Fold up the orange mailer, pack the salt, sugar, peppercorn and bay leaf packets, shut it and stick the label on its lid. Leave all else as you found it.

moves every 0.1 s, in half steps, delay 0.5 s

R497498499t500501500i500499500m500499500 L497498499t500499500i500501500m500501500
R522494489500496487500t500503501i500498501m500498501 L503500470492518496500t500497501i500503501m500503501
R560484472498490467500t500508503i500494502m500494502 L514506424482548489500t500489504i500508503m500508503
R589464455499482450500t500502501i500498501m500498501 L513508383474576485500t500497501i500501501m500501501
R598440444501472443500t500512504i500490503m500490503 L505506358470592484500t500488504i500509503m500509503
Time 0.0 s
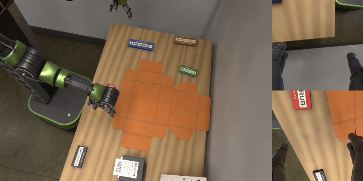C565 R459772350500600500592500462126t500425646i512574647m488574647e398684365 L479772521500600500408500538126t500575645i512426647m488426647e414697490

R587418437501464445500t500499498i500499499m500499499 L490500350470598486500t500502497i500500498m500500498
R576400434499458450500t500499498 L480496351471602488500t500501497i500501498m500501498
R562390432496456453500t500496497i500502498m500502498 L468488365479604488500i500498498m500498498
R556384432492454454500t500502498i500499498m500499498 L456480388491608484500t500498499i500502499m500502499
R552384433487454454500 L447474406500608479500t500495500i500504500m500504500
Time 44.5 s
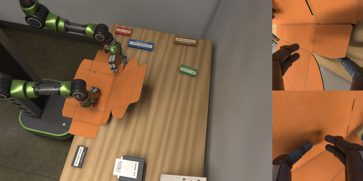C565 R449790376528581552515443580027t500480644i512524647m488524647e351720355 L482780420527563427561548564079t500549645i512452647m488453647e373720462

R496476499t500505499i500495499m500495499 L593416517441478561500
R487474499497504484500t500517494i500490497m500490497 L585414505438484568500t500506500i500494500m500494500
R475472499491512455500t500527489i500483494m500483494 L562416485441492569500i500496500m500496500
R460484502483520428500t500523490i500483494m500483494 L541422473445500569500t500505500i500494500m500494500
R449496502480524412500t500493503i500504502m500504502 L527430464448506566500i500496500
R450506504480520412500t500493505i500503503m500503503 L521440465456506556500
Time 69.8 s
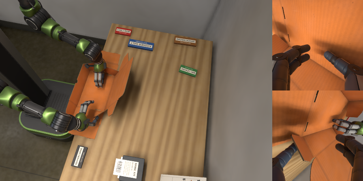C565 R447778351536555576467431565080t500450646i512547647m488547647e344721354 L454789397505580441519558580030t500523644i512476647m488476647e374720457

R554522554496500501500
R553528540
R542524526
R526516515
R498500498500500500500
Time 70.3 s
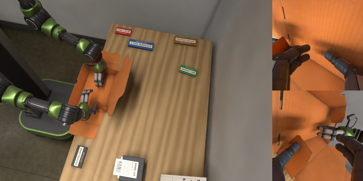C565 R447774367522551583470422556079t500451645i512547647m488547647e348721353 L454789397505580441519558580030t500523644i512476647m488476647e374720457

R465480477502500500500
R443470453t500499500
R433472434504500499500
R441478424503504505500
R452484428501514516500
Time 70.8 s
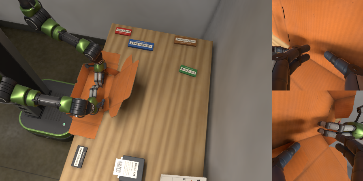C565 R456779375521553582471423557078t500452645i512547647m488547647e356720353 L454789397504580441519558580030t500523644i512476647m488476647e374720457

R456478444496528529500
R453468463492542542500
R437454474492552549500
R417442472490560551500
R397448474491556543500
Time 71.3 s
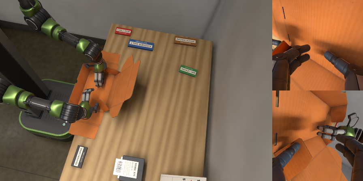C565 R446774365522551583471422556078t500452645i512547647m488547647e347721353 L454789397505580441519558580030t500523644i512476647m488476647e374720457

R383466486492544530500
R380496500495530517500
R387522509496520511500
R417552511499516504500
R457578511502512502500
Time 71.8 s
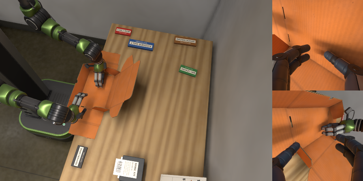C565 R434767356529561574509422562078t500452645i512547647m488547647e339721356 L454789397504580441519558580030t500523644i512476647m488476647e374720457

R506584507505508497500
R549564500507500496500
R576532492509492494500
R588504492511484494500
R590486502515480493500
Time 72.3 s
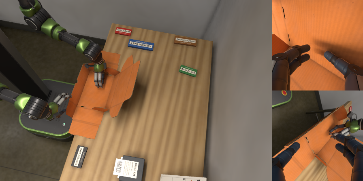C565 R412766355537568563534427560078t500452645i512547647m488547647e319717365 L454789397505580441519558580030t500523644i512476647m488476647e374720457

R588478519517476492500
R578478539515474493500
R562480561513476493500
R541486577509480496500
R520494588507484496500
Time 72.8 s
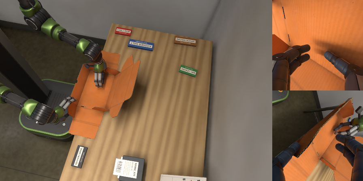C565 R419777354538564567531423555078t500452645i512547647m488547647e326719362 L454789397505580441519558580030t500523644i512476647m488476647e374720457

R502504587504488499500
R486514582502492500500
R476522570
R471526557502496500500
R474524540
